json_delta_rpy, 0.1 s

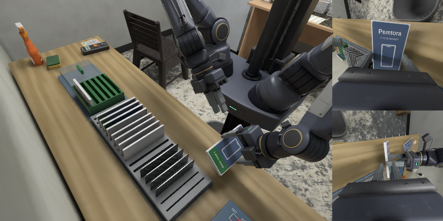R 358 98 995, 0 71 -71, 1 71 71, 24. L 386 198 911, 0 -59 -81, 0 81 -59, 85. Base. Camera 777 316 1449, -45 -52 -73, -77 64 2

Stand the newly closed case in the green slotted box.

{"left": {"position": {"x": 0.6, "y": -10.8, "z": 9.8}, "rotation": {"roll": -2.6, "pitch": -0.1, "yaw": 0.1}, "grip": 0.70}}
